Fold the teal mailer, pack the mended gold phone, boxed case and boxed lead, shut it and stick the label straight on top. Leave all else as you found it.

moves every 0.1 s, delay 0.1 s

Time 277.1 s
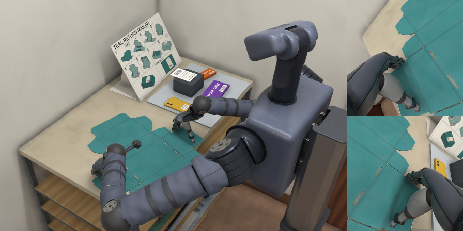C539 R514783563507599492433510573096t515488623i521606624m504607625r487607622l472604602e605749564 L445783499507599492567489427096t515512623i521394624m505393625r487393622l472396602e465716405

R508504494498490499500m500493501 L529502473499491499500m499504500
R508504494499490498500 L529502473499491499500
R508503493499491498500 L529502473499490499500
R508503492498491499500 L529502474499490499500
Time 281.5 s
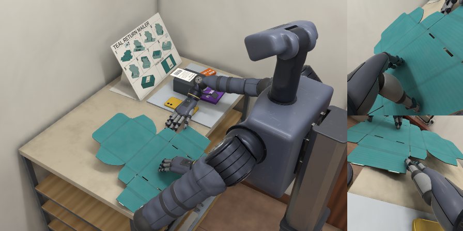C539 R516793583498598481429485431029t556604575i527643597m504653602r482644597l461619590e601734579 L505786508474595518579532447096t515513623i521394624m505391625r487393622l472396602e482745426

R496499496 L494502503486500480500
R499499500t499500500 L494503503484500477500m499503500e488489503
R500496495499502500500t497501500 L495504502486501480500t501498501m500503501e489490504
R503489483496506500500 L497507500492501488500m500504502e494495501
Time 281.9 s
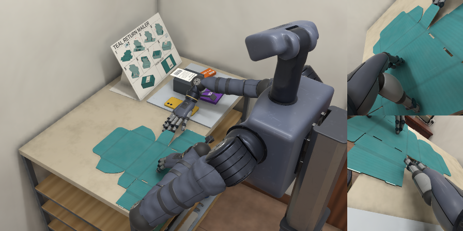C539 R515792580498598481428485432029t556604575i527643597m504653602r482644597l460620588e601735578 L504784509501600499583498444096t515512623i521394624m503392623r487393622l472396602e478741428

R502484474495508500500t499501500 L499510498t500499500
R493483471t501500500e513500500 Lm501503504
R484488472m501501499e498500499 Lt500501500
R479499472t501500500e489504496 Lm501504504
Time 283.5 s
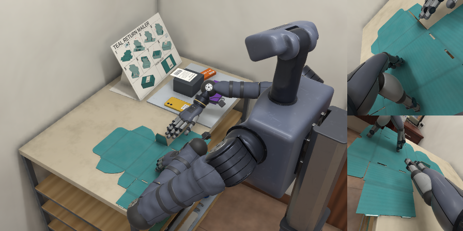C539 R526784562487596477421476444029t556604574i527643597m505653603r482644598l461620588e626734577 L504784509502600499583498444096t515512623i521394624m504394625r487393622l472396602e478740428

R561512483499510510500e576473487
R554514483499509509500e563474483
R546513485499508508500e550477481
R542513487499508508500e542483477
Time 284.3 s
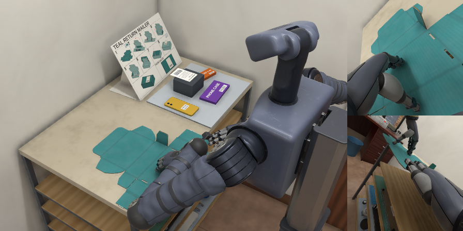C539 R564800550456588480420452464029t556604574i527643597m505653602r482645597l461620588e666728552 L504784509502600499583498444096t515512623i521394624m504393626r487393622l472396602e478740429

R492547497498499504500e478539479
R461526498499492501500
R452499500500489499500 Lm502505502
R470474505501492497500
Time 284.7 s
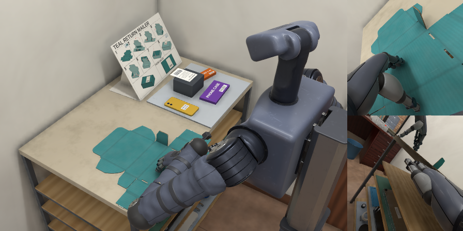C539 R555812548454585476425448459029t556604574i527643597m505653602r482645597l461620588e657740548 L504784509502600499583498444096t515512623i521394624m504393626r487393622l472396602e478740429

R488460504503495495500
R490457498504498493500 Lm501503502
R485462489504500492500m499502498
R482471478504503492500e492474531
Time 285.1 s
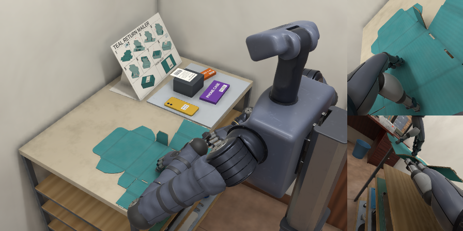C539 R548795547465591479423459452026t556604574i527642599m505648607r482645597l461620588e654730565 L504784509502600499583498444096t515512623i521394624m504393625r487393622l472396602e478740429

R487480471503506494500i500502498e493479523 L500512497496501494500
R502490470501509497500i500502497e505484508 L500512497m502504502
R516497471500511500500m502504495e520492489
R522500471499512501500m503504495
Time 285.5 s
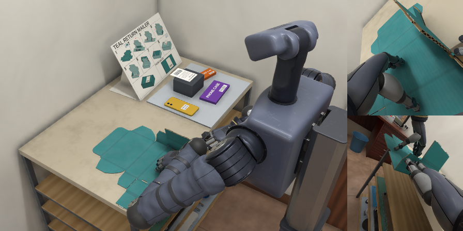C539 R548789537468594485416465459029t556604574i526644597m502653603r482645597l461620588e653723571 L504784509502600499583498444096t515512623i521394624m504394625r487393622l472396602e478740429

R521501472500512500500m503503496e533510458
R508504473501509498500i501500500m501500499r500499501e524525447
R494509474501506495500m500498502r500501500e509538443
R488516480502504493500i500500501m500499502e496538452
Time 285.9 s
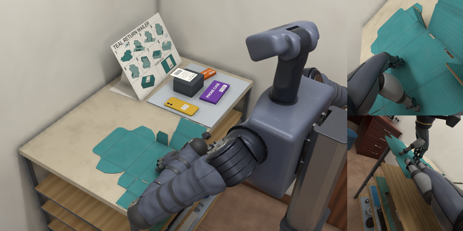C539 R553790524467594490410466473030t556604574i527644596m504655599r482645597l461620588e665732548 L504784509502600499583497444096t515512623i521394624m504393625r487393622l472396602e478740429

R489520486503502492500m500500501e489531467 Lm501505503
R493518493502500494500i500499501m500498503e490519482
R497512498m500498502
Rm500497503
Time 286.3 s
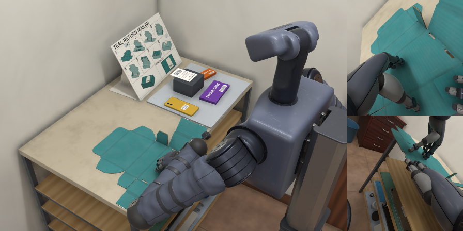C539 R550797520474596493407473474030t556604574i527643597m504655600r482645597l461620588e662741539 L504784509502600499583497444096t515512623i521394624m504393625r487393622l472396602e478740429

R499500501m500497503 L500511497
R498482507500501497500m500496504 L498499495498502497500m501505503
R496462513500503496500m500497504 L492486492500506499500
R488456510501506494500m500497503 L473483483503516499500m500504501
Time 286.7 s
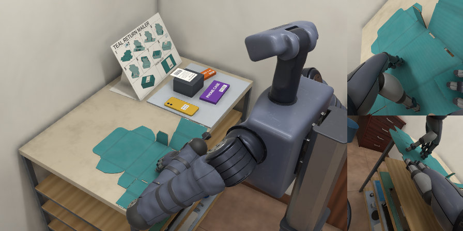C539 R550792522476597494407475475029t556604574i527643597m504652602r482645597l461621588e662741539 L503783508502600498582497442096t515512623i521394624m505396627r487393622l472396602e477740428

R481463502501510492500m500501500 L454487471505527499500m499497498
R470475494501515491500m500502498 L444493462505532498500m499496498e485442410
R461484489501518490500 L442496461505533497500e499443418
R463490489500518491500m500502498 L450497468505529497500
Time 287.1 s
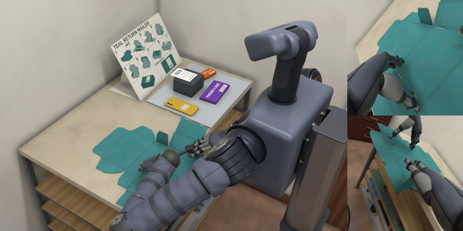C539 R538777521488599499401488495028t556604574i527643597m504652604r482645597l461621588e644757527 L481778494505600503548501412096t515512623i521394624m504394626r487393622l472396602e470717393

R472495492500515494500m500503497 L461496478505521498500
R478498494500513496500e462513483 L470497483504516499500
R479498493500512496500m500502497e465509493 L473498484503515499500
R478497493500512496500m500501499e465507496 L472499483502515499500
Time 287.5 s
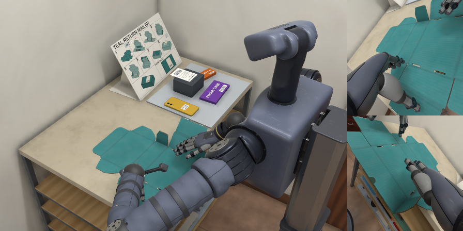C539 R528775518496600500401496517030t556604574i527643597m504654601r482645597l461621588e624764517 L467777485508599507521505402096t515512623i521394624m504394626r487393622l472396602e470703383

R477498493500513497500m500499501e466505496 L471499483502515499500
R476500493500514498500e467504497 L473499484503515499500
R475500494499515499500m500499501e467502498 L474499485503516499500
R475500494499516499500e466500499 L475498485503516499500e503509499
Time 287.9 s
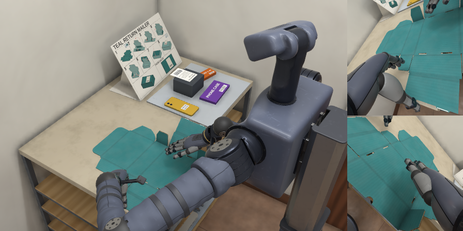C539 R519775515499600500406499534029t556604574i527643597m504653602r482645597l461621588e613766516 L457776479511599508502508400096t515512623i521394624m504394626r487393622l472396602e470699381

R475500494500515499500e466499500 L475498485503516499500e503514502
R478500495500513499500e470498500 L466500479502520499500e498515509
R483500497500510499500e477497500 L455499473503526499500
R490500499500506499500e487498500 L463498478504522499500
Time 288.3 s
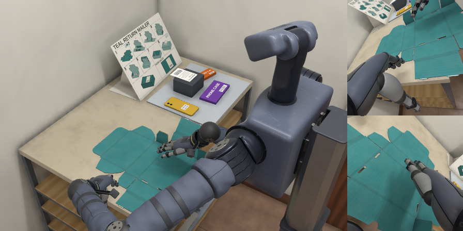C539 R508775513501600499417501555029t556604574i527643597m504654602r482645597l461621588e597765516 L440776468515598509470513406096t515512623i521394624m504394626r487393622l472396602e469705385

L483498491
hold
hold
hold
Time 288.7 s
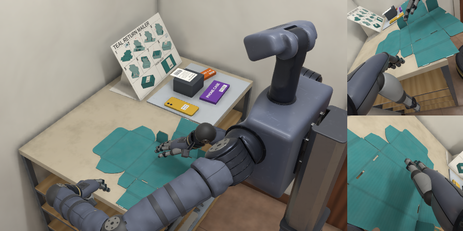C539 R507775513502600499418502557029t556604574i527643597m504654602r482645597l461621588e595765516 L436775466517598510462515409096t515512623i521394624m504394626r487393622l472396602e468707389

hold
R499500500
R499500500 L500501500
R500500500
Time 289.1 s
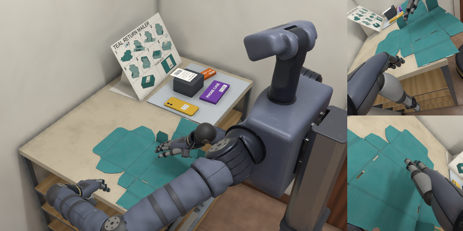C539 R507775513502600499417502556029t556604574i527643597m504654602r482645597l461621588e595765516 L436775466516598509462515409096t515512623i521394624m504394626r487393622l472396602e468707389

hold
hold
Ri500500501l500499500
Rt512490505i499495506m500497503r500497503
Rt523464522i498484516m501487511r501475517l500492506
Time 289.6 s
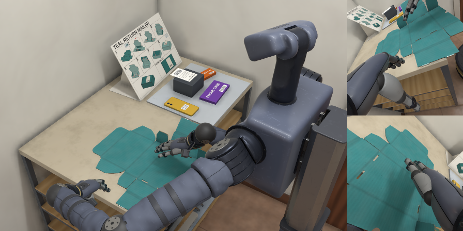C539 R507775513502600499417502556030t556604575i527644597m504654602r482645597l461619590e595765516 L436775466516598509462515409096t515512623i521394624m504394626r487393622l472396602e468707389

Rt512435540i498475521m502473519r504425518l506457514
Rt475414544i498469520m502461518r507403481l515427492
Rt444419529m501470512r507427453l516433464
Rm500481504l519470456
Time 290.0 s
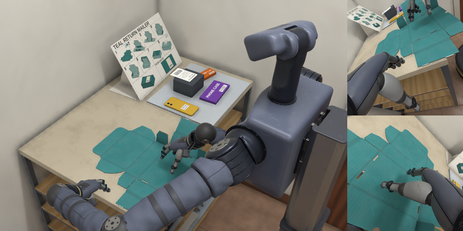C539 R507775513502600499417502556082t548514625i524610623m506614624r489544589l473543585e595765516 L436775466516598509462515409096t515512623i521394624m504394626r487393622l472396602e468707389

Rt473473498i500496502l507496476
Rt489489497r500499493l501500492
Rt492495498r500501495l500500497
Lt505497501i500498499m500499500
